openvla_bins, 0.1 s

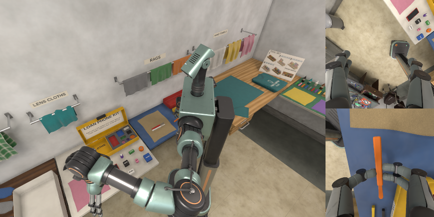R 164 106 1701, 3 73 68, -66 -50 56, 9, tips 0 -14 129, 12 12 131, -12 12 131. L -223 328 648, 3 73 69, 18 -68 71, 126, tips 0 75 145, 12 -74 147, -12 -74 147. Base. Camera 2072, -3 -73 -69

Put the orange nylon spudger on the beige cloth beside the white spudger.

114 132 123 128 130 129 0 128 128 128 128 128 128 128 128 128 128 128 128 128 128 128 255 128 128 128 128 128 128 128 128 128 128 128 128
